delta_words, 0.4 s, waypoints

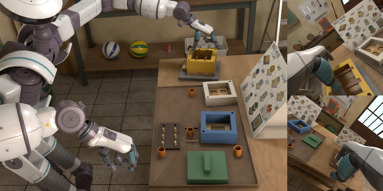R -149 773 732, -1 100 0, 100 1 -9, 21, tips 21 29 153, 23 86 155, 9 55 93. L 264 891 1700, 9 100 -3, -97 10 23, 84, tips 22 14 151, 22 -126 154, 8 -55 93. Base. Camera 1054, -6 57 82, 99 10 0

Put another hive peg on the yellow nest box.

R close 1t500500500i500500500m500500500 L left 13 up 16 near 32 cw 1 close 15t500487501i500508500m500500500 B500500500
